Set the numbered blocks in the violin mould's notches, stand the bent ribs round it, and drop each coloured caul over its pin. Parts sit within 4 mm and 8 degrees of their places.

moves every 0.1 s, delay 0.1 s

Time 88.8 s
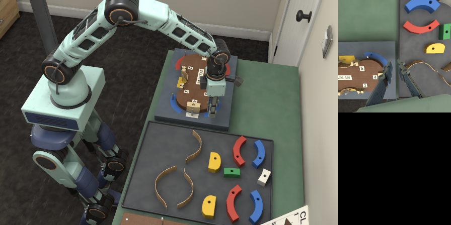C548 R535761477500600501516501401019e463639466

R484501442500469500500
R484500441499469500500
R484500442499470500500
R484500441499470501500
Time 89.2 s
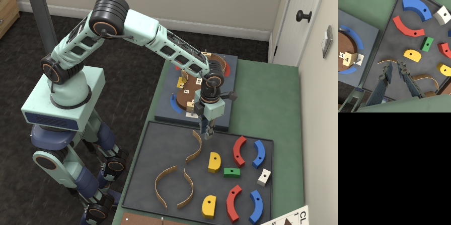C548 R529761454500600501554501416019e457639455

R484501442500470501500e483508466
R485502443500470500500e482510466
R485505444499471500500e484512469
R485509446499472500500
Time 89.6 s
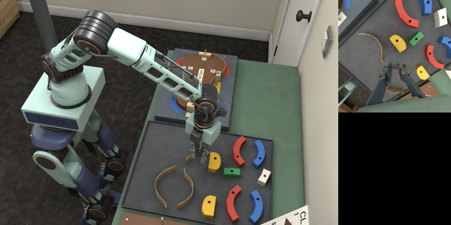C548 R523762429500600501585501448019e450643440

R489515459500478500500
R492519471500485500500
R496516486499492500500
R499510496
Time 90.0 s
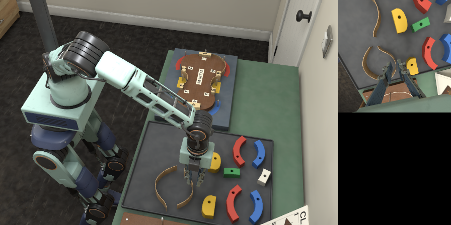C548 R518768410500600502598501479019e446650429

hold
hold
hold
R500505501
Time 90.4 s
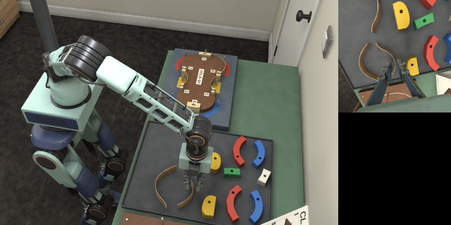C548 R517770409500600501598500481019e447651428

R500510501
R500513500
R500513500
R501511500
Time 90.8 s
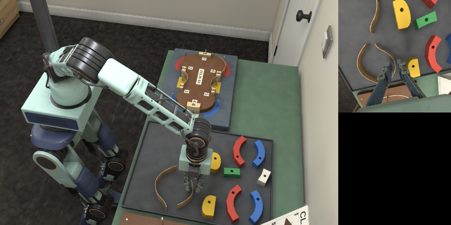C548 R517774409499600501598501481019e448653428

R500507500
R500504500
R500501500
hold
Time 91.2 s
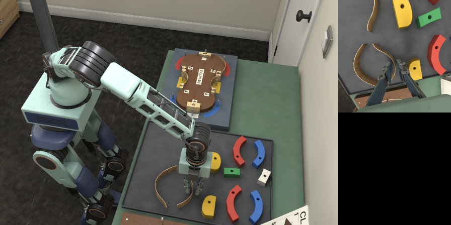C548 R517777409500600501598501481019e449654427

R500499500500499500481
R500500500
hold
hold
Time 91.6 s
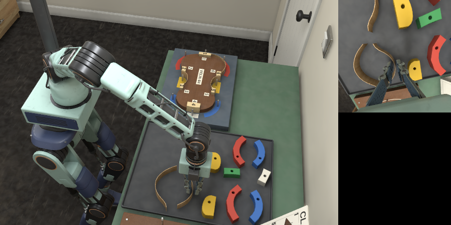C548 R517777409500600501598501482010e449654427

hold
hold
R500492500
R500482501
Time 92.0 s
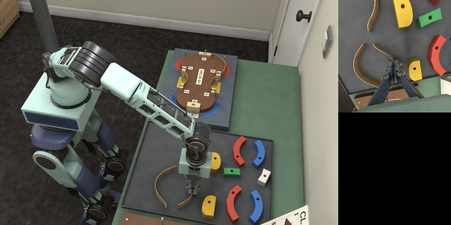C548 R517777409499600501598501482001e448654427

R501466508500502500500
R504454517500504500500
R508461535500506500500
R514475551501509500500
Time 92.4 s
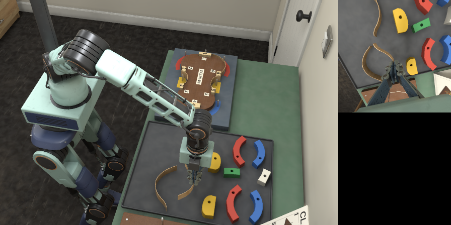C548 R518763413500600500598500479001e445647432

R516488560500511501500
R516495562500511501500
R516499561501511500500e515496522
R517500562501511500500
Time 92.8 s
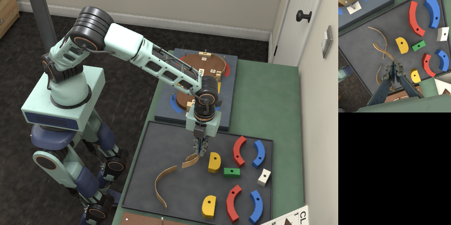C548 R524756437499600500593500464001e450640445

R516500561501511500500
R517500563501511500500
R516500562500511499500
R516501561500511499500
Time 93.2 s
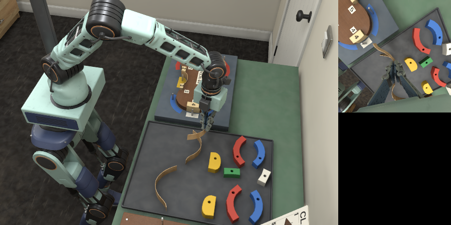C548 R532756468499600500585501447001e459639459

R516502560501511500500
R515504557501510500500
R513506548501509500500
R509508535500506499500
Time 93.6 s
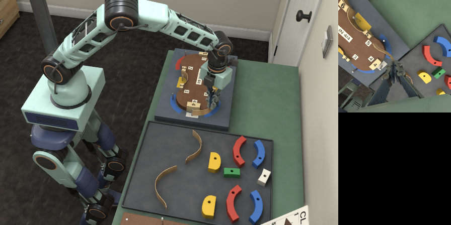C548 R538757491499600500577501436001e466641468

R505508519500504499500
R502507507
hold
hold
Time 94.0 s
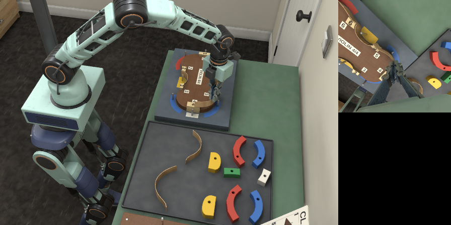C548 R541761501499600500572500431001e471644474

hold
hold
hold
R500502500
R500504500
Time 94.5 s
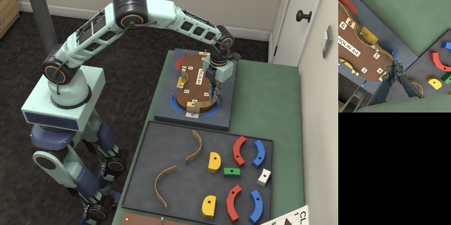C548 R541761501500600500572500431001e471644474

R500505500499500500500
R500505499
R500505500
R500506500
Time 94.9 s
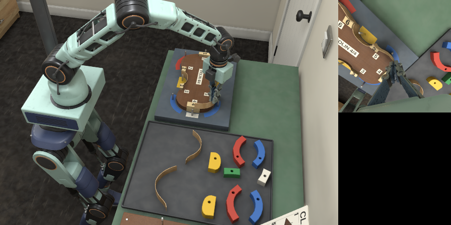C548 R541763501500600499572500431001e472645474

R500506500
R500505500
R499505500
R499505500
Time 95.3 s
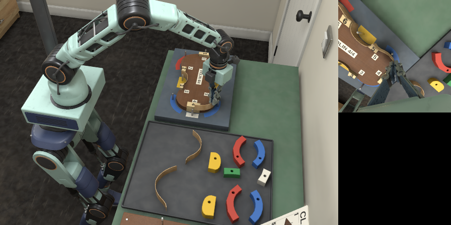C548 R541766501500600499572500431001e472646474

R499505501
R499505501
R499505501
R499505501
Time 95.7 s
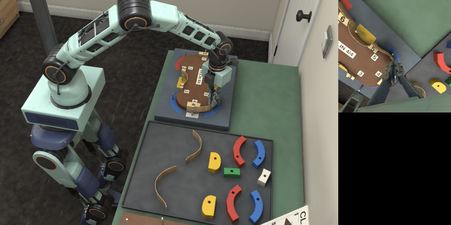C548 R540768501499600499572500431001e473646474

R499505502
R499505501
R499505500
hold
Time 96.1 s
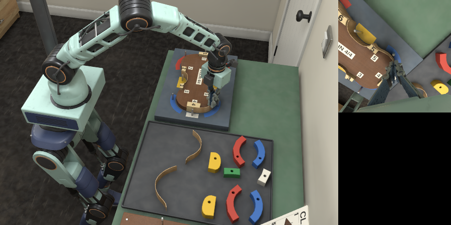C548 R540770501500600499572500431001e474647475

R500502500500500500510
R500501500500500500507
hold
hold
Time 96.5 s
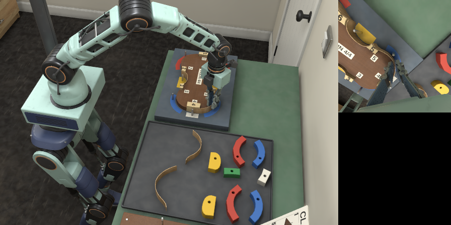C548 R540770501500600499572500431016e474647475

R500502500500500500500
hold
hold
hold
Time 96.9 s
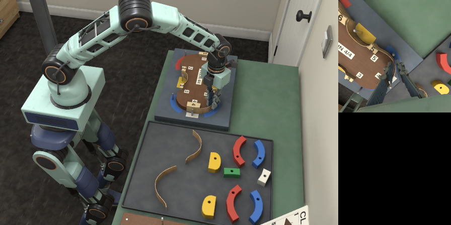C548 R540770501500600499572500431013e474647474

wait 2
R500493501e497498497
R498485497500498500500
R493480476500491500500
R487480454500484500506
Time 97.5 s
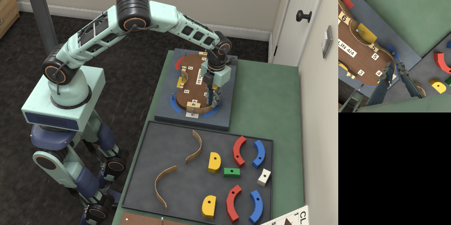C548 R539766500500600499574500433013e472646473

R483487440500480501500
R482496437500478501500
R482504438500478501500
R483509443501479501500
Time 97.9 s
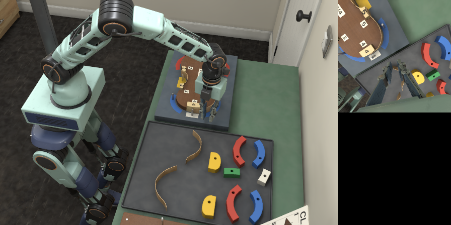C548 R532761474500600500591500459019e462641460

R487516456500484501500e491508470
R491521469500489500500e498510478
R497517486500494500500e502507490
R499510496e503505497
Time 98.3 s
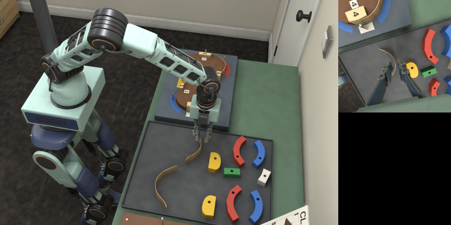C548 R527769457500600501598501479019e458643448

R500504500
hold
hold
R500504500
R500509500
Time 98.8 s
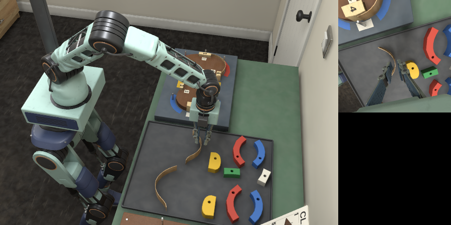C548 R527770457500600501598501480019e459645447

R500513500
R500514500
R500511500
R500507500
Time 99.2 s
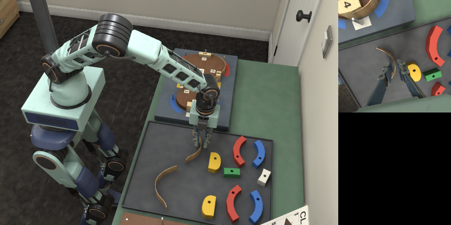C548 R527775457499600501598501480019e461647446

R500503500
hold
hold
R500500500500500500481
hold
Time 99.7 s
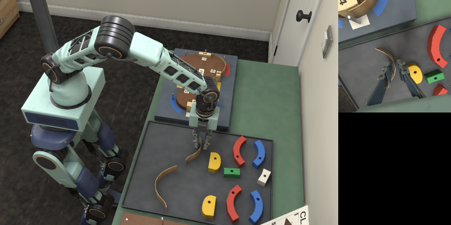C548 R527777457499600501598501480019e462648446

hold
hold
hold
hold
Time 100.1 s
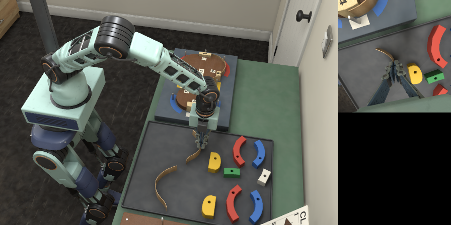C548 R527777457499600501598501480002e462648446

hold
hold
R500492500
R499482501500501500500
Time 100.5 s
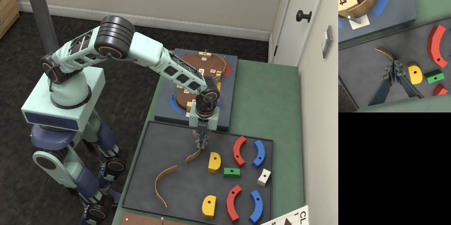C548 R527777457499600501598501480001e462648446

R497467505500507500500
R495458511500515500500
R492465518500525500500
R490479524500533501500
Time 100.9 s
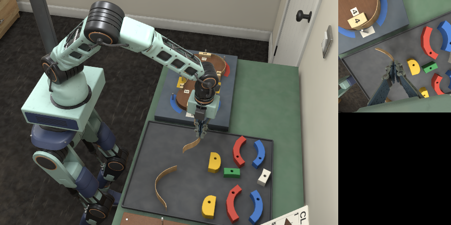C548 R525762460500600501593500464001e456640450

R489489525500536501500
R489492526500538500500
R488495526500537500500
R489497527501537500500
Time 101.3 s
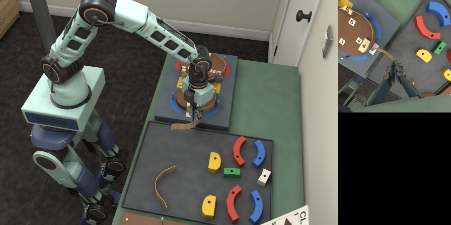C548 R520757472500600500554500416001e451631465

R489498526501537500500
R489499526501538500500
R488499526500537501500
R489500526500537501500
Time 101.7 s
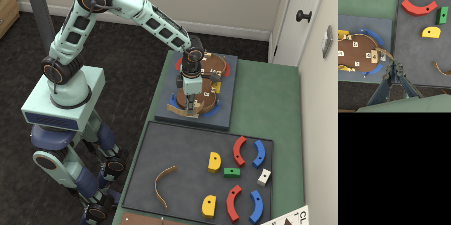C548 R515756484499600500501500400001e449628474

R489501526500537500500
R489501525501537500500
R488501526501538500500
R489502526500537500500
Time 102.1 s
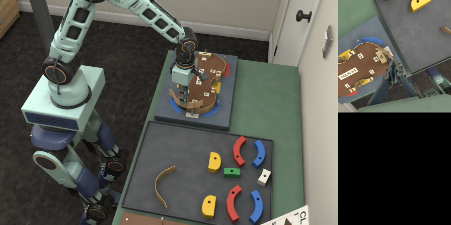C548 R510757495499600501447500415001e447626482

R489503526500537500500
R489504525500535501500
R491505521501530500500
R494506515501523500500
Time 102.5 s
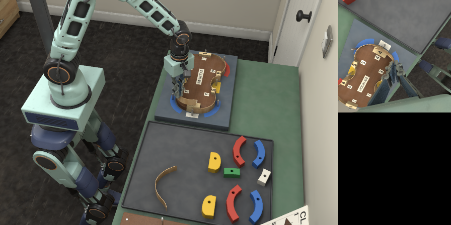C548 R505758505499600500415499448001e446625488

R496507508500514500500
R498506504
R500504501500501500500
hold
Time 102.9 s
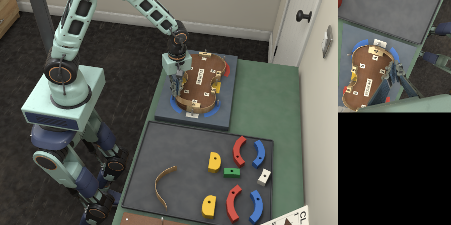C548 R504761508499600500407499463001e446625491

hold
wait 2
R500502500
R500504500
R500506500
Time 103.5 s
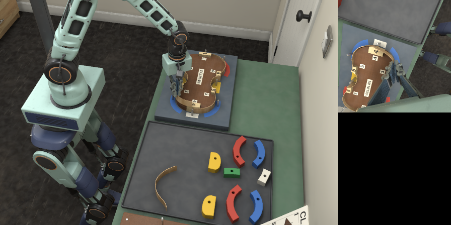C548 R504761508499600500407499464001e447626491

R500506500500501499500
R500505500e503501497
R500505500
R500505500
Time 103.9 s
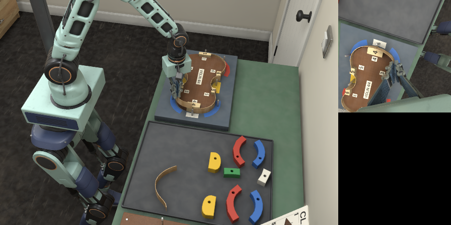C548 R504763508500600500407500464001e448626490

R500505500
R500505500
R501505500
R501505501
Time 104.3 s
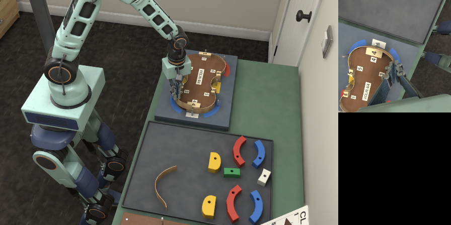C548 R504766508500600500407500464001e450627490

R502505501
R502505501
R502505501
R501505501
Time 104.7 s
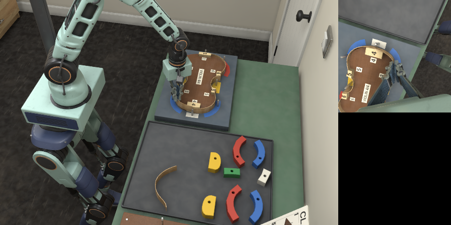C548 R505768508500600500407500464001e452629491

R501505500
hold
R500502500500500500510
R500501500500500500507
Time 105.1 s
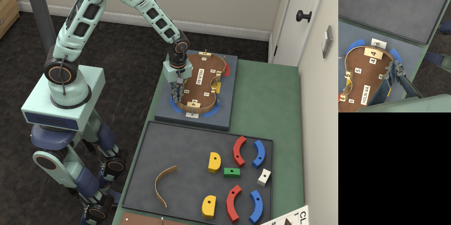C548 R505770508500600500407500464001e454629491

hold
hold
hold
R500502500
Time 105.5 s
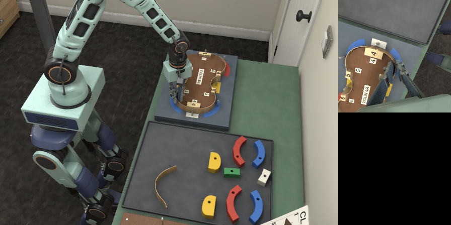C548 R505770508500600500407500464013e454629491

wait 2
R500494500
R499486497
R495480479500501500500
R491480458500503501506
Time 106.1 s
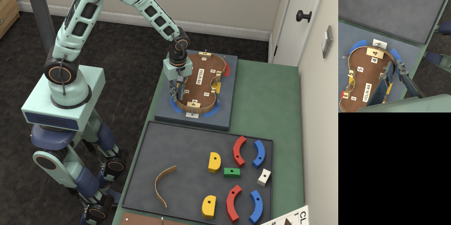C548 R505766507500600500407500464013e451628490

R488486445500505501500
R487494441500505500500
R487499440500505500500
R487500438499505501500
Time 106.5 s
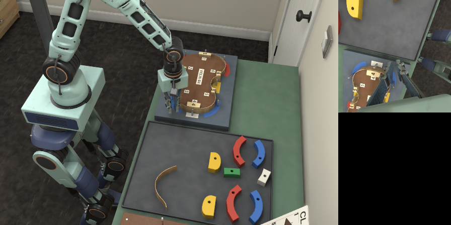C548 R500761483500600501404500471013e442624483

R488500438499505501500
R488500439499505500500
R487501438499505500500
R487501439499505500500
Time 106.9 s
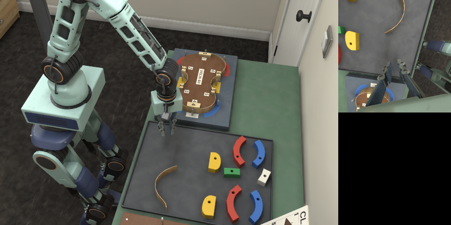C548 R494761452500600501402500479019e440624472

R487500440499505500500e498505476
R487501441499505500500
R488505441499505500500
R489510445499505501500
